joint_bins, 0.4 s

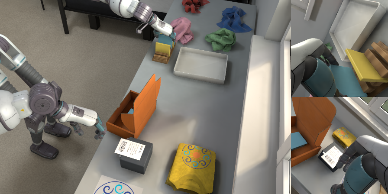R joints 70 73 -49 118 62 -59 28, 668 -355 938, 0 0 -100, 96 28 0, 44, tips 21 26 153, 30 90 154, 5 91 154. L joints 55 53 -34 103 17 -77 22, 756 472 832, 1 50 -87, -100 1 0, 57, tips 22 -4 153, 21 -108 155, 9 -55 86. Torso joints 448. Base. Camera 1067 -850 1830, -21 63 -75, 95 32 0

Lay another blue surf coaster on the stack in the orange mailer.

128 128 128 128 128 128 128 95 128 128 128 128 128 128 128 128 128 141 132 135 139 141 109 119 91 128 128 128 128 128 128 128 128 123 128 128 128 128
